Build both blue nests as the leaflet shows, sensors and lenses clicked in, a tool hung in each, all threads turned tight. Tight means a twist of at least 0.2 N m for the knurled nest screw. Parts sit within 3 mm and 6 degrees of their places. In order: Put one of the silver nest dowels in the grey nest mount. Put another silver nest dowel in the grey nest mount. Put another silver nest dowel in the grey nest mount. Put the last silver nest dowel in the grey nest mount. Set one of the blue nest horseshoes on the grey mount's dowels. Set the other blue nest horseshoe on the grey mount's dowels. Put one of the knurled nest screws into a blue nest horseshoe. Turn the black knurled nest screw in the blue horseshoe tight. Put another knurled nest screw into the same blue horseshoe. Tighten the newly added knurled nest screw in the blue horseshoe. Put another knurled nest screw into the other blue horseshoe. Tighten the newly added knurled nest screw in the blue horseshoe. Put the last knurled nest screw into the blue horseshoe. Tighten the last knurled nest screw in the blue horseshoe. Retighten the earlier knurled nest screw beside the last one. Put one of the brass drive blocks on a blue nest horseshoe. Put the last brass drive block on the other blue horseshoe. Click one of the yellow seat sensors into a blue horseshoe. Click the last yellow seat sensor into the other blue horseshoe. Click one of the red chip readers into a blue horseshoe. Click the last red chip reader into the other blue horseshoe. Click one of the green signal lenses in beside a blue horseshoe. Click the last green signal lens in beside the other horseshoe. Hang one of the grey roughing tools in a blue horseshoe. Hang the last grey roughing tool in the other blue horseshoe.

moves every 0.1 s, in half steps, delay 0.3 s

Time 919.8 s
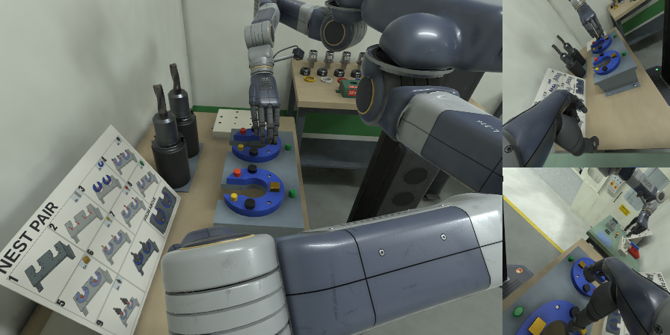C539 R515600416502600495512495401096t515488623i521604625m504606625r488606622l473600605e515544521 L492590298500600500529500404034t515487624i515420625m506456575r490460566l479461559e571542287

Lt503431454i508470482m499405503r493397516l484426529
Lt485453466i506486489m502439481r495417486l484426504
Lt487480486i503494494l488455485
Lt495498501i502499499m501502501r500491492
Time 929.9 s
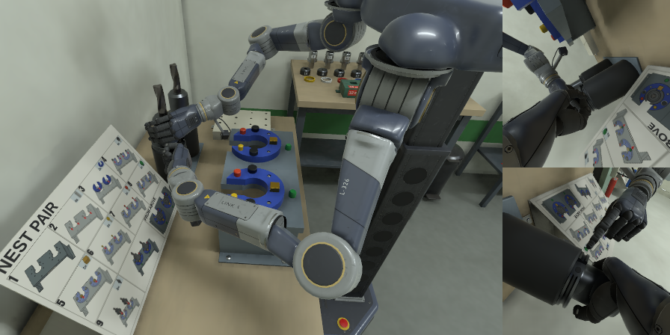C539 R432615432406527521478500402046t515511624i521580625m504565625r488575621l472586609e514572514 L440619402413517545454500411000t532422594i529390621m505459564r490462559l478463555e533595311

Rt502532493i499484497m500494496r500497500l500498500
Rt504540488i499480495m501490495r500495499l500497501
Rt503534490i499482496r500494499l500495501
Rt502530491i500485497r500494499
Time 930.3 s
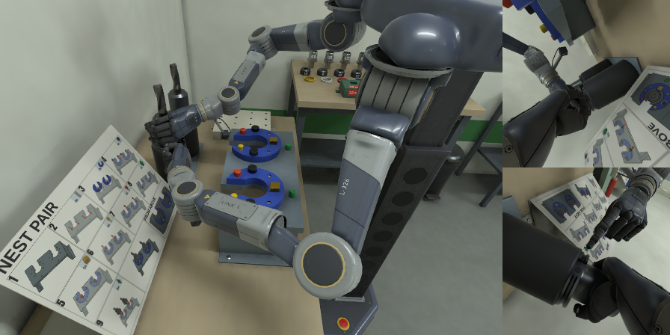C539 R432615432406527522478500403036t515518624i521576625m504562624r488574621l472585609e514572514 L440619402413517545454500411000t532422594i529390621m505459564r490462559l478463555e533595311

Rt502529492i500486498m500491497l501497500
Rr500496500l501498500
hold
hold
Ri501493501m501486492r499492501l500488500
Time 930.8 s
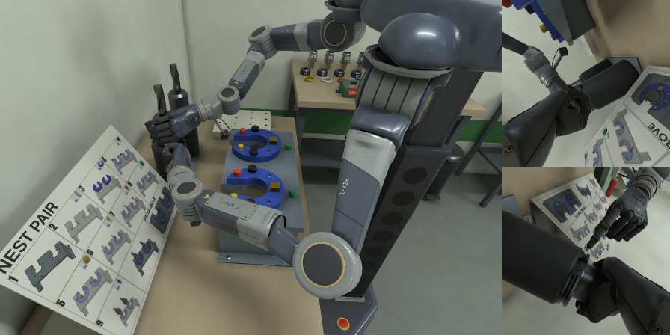C539 R432614432406527521478501402031t516521622i521573623m504560623r488569621l472581610e514572515 L440619402413518545454500411000t532422594i529390621m505459564r490462559l478463555e533595311

Rr500485495l500485500
Ri501491501m501487493l500488500
Rt501532492r501489495l501497501
Ri500489500r500496499l502502501
Ri500487499r500498500l503502500
Rl504500500
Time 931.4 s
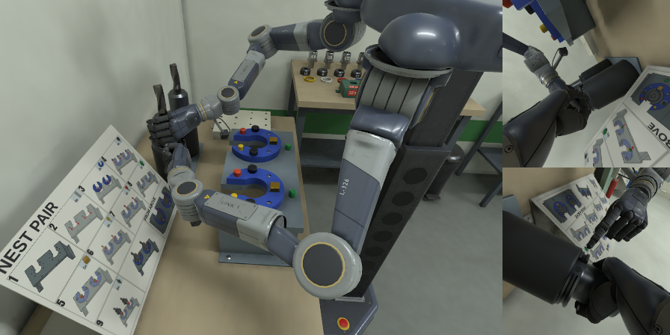C539 R432614432406527521478501402032t517519623i522575626m505558621r487561618l471570610e514572514 L440619402413518545454500411000t532422594i529390621m505459564r490462559l478463555e533595311

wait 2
R504494504491500494500
R503490506486500492500 L503498503
R502486507483502492500 L501498504
R502480510479502490500
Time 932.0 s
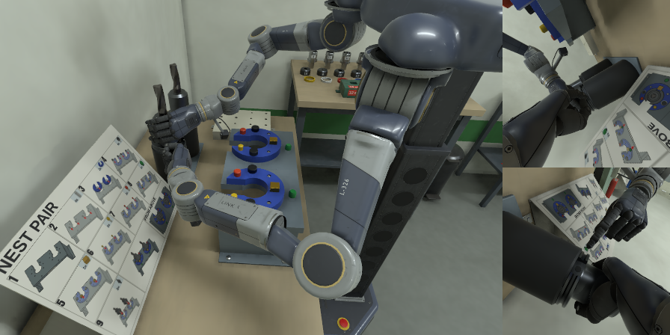C539 R432614432406527521478501402033t516519623i523575626m505558621r487562618l471574610e514572514 L440619402413518545454500411000t532422594i529390621m505459564r490462559l478463555e533595311

R500476511477500489500 L503498506
R500474511476500488500
R500472511476502488500l501499500 L504496504
R500472511477502489500 L504496504
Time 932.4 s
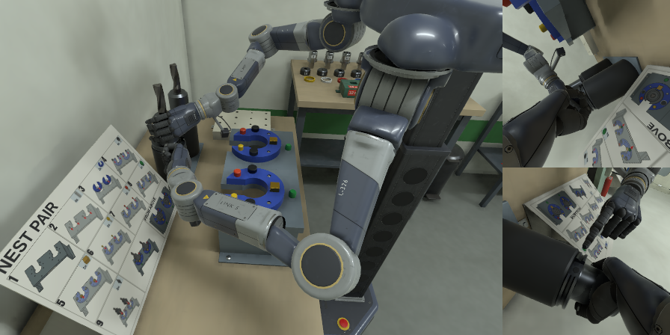C539 R432614432408535518478494403033t516518623i524575626m505557621r487564618l473574610e516572517 L439619402413518545454500411000t532422594i529390621m505459564r490462559l478463555e532595311

R502474507
L504498504
R503476503490500496500 L500498508
L496498516
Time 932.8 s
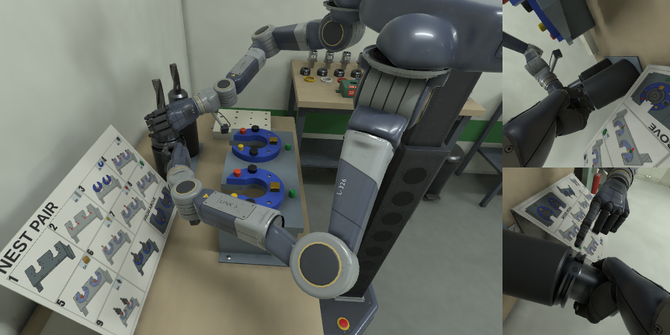C539 R431613434410542515478485404033t518518623i524575626m505557621r487563618l473573610e518572518 L439619403413518545454500411000t532422594i529390621m505459564r490462559l478463555e532595311

L493498519
L495496520500500503500
R503478503496502499500 L500490511503500508500
R501480504497502500500 L504482504507502513500
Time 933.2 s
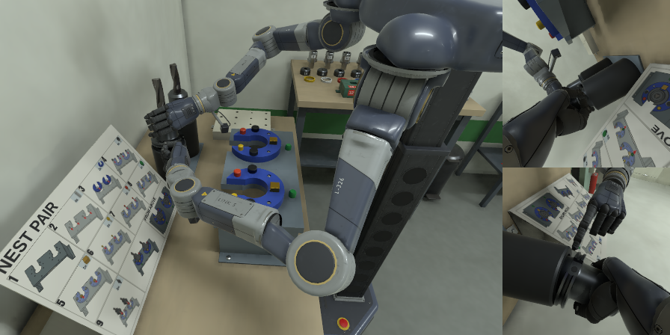C539 R431613433410542514478485404033t518518623i524574626m505557621r487563618l473573610e518573519 L438619405413518545454500411000t532422594i529390621m505459564r490462559l478463555e530595313

R503482503499500501500 L506478500509500517500
R503484503501500501500l501497500 L507474501509500517500
R504488501504500501500l500495500 L507472501510500515500i495499500
R504490501504500501500l500494500 L507472501512500514500i491499500
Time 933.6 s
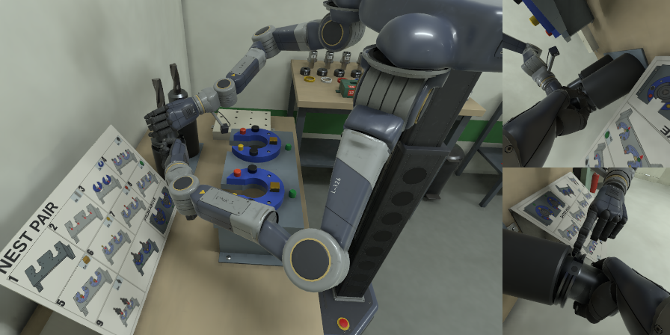C539 R431613434410540515477486404033t519518623i524575626m505557621r487563618l473573610e518573518 L437617407412510547453500412000t532422594i532391621m505459564r490462559l478463555e532600316

R506490500509500503500r500494498l501494499 L507476501511500508500i487500501
R507488498514500505500r500493497l501495499 L509478503i484501501
R508488497517500508500r500493497l501496499e479472490 L507478504508500500500i481502502
R510488496517500508500 L507476504i480503502
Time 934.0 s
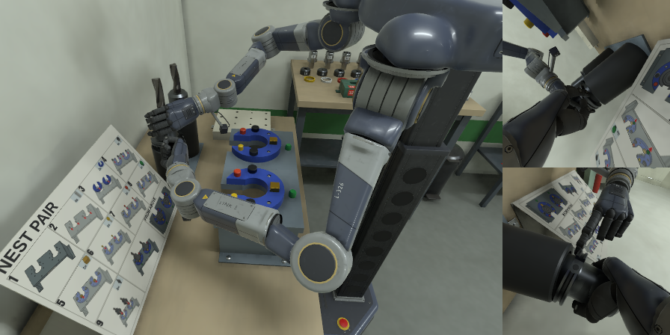C539 R431612434408536517478489403033t521518623i523575626m505556621r487560618l473568611e517572518 L437614407411498546454497411000t532422594i542389620m505459564r490462559l478463555e535604319

R511486494517500508500 Li478502502
R511488494519500510500 L510476504513502498500i476503502
R511488494 Li473506504
L507476504513500496500i470503503
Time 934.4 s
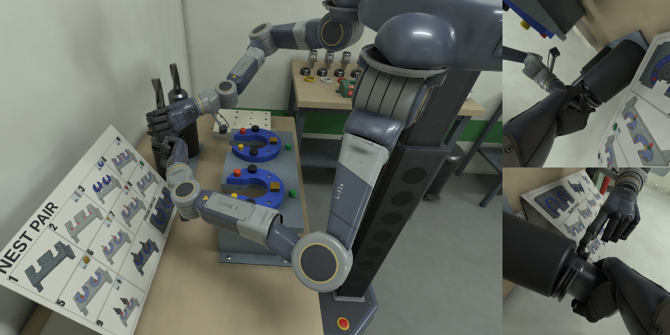C539 R430611434406529520478497402032t524519623i523576626m505556621r487556616l473564610e515570517 L436614407411496546454495411000t532422594i544388618m505459564r490462559l478463555e535604319

L507476504i467507505
Li465505504
R508486497 L509476503i464509505
R508476497 L509466503
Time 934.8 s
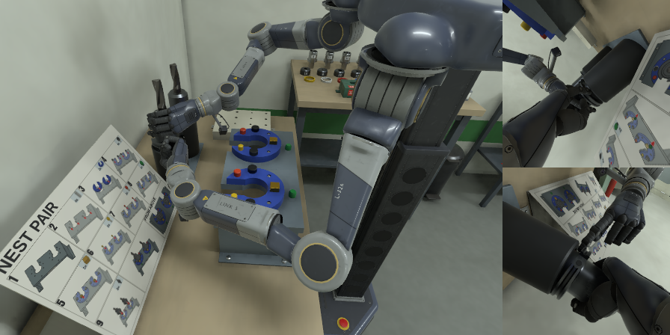C539 R431611434405525521479501402032t524519623i523576626m505556621r487556616l473564609e515569516 L436613407412495547454494412000t532422594i547388617m505459564r490462559l478463555e535604319

R508462494 L507452504i464509505
R508442494r501495497 L507432504i464510505
R511422494506500500500r501493496e477424498 L507418504i464511505
R513416496r501491495e480418498 L507412501
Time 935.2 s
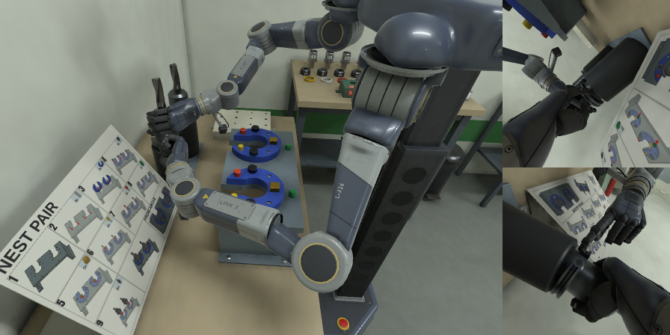C539 R431608434405524521478501402032t524519623i523577626m505556621r487556616l473564609e514567517 L437610407412496547453494412000t532422594i547390619m505459564r490462559l478463555e535602318

R511418494r501491495e483416495 L507412501i464510504
R510420496r502490494e486424492 L504412501i465511504
R510420496e491416492 L504412501
R510426496e494414489 L504416501
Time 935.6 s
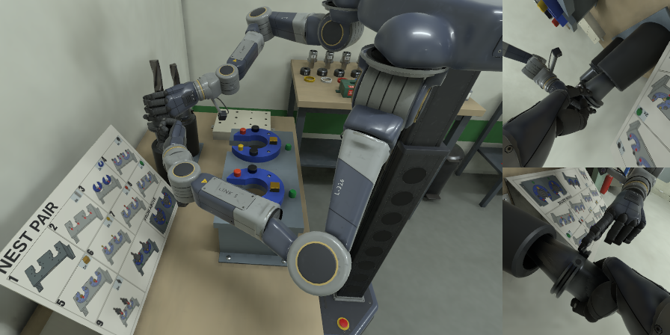C539 R431594434405524522478502402032t525519623i523577626m505555621r486554615l473563609e512554518 L437597407412496547453495412000t532422594i547393620m505459564r490462559l478463555e531595312

R510428496 L504418501i465510504
R511430494 L506420500
R510430496 L506422500
R511444494 L506434500
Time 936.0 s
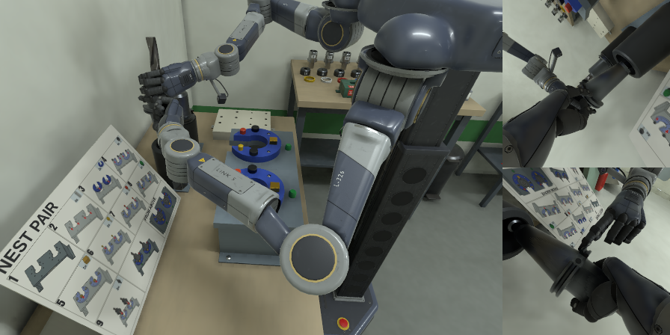C539 R431580434405524522478502402032t525519623i523577626m505555620r486552615l473563609e512541518 L437583407412496548453495412000t532422594i546394620m505459564r490462559l478463555e526586307

R510458496 L504448501
R510474496 L503462500
L501472501
hold
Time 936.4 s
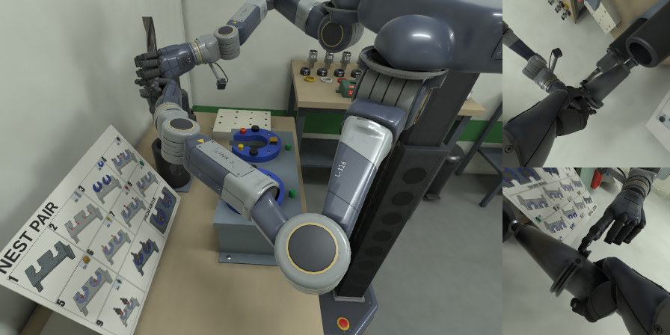C539 R431570434405524522478502402032t525519623i523577626m505555620r486552615l473563609e514532517 L437573407412496548452495412000t532422594i546395621m505459564r490462559l478463555e523578304

R510488496 Li465508503
hold
Li465507503 B495503500
B487509500
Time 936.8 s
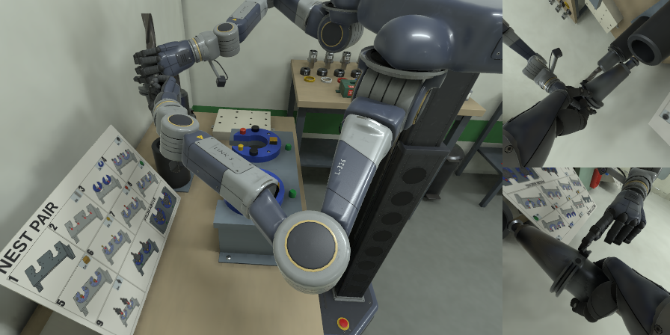C539 R431570434405524522478502402032t525519623i523577626m505555620r486552615l473563609e514531517 L437573407412496548452495412000t532422594i546395621m505459564r490462559l478463555e523578304

B478515499
Li465507503 B469521499
L514474491 B461526500
B455529500
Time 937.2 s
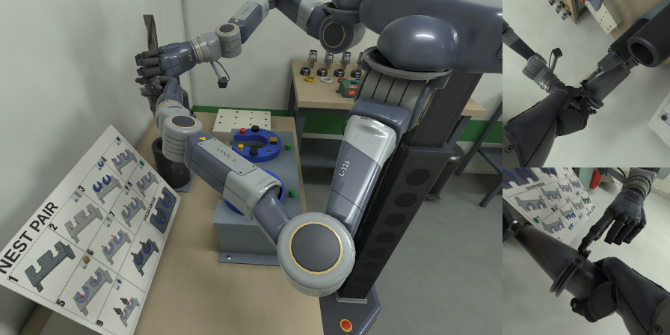C539 R435570432406525522478501402032t525519623i523577626m505555620r486552615l473563609e520531514 L441573405412496548452495412000t532422594i546395621m505459564r490462559l478463555e528578300

B450532499
B447535498
Li465507502 B447536498
B447535499
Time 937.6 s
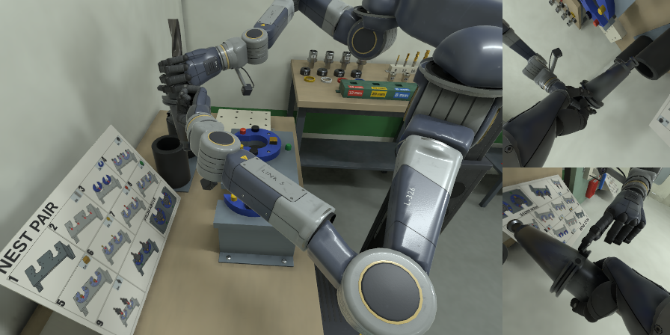C539 R452569419405524522478502402032t525519623i523577626m505555620r486552615l473563609e533531504 L459573392412496548452495412000t532422594i546395621m505459564r490462559l478463555e542578290

B449533499
B452531499
B457528499
B463524499
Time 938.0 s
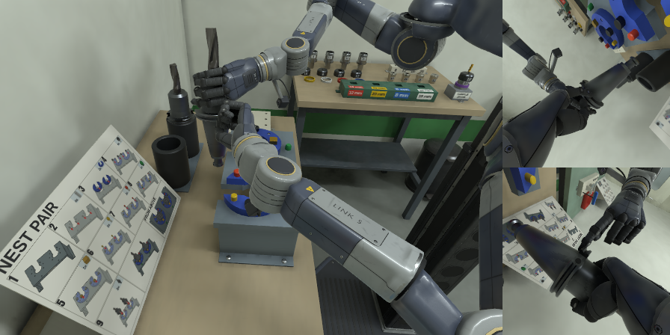C539 R478570400405524522478502403032t525519623i523577626m505555620r486552615l473563609e562531484 L484573374413496548452495413000t532422594i546395620m505459564r490462559l478463555e569578270

B471519499
Li465508503 B480514500
B489507500
hold
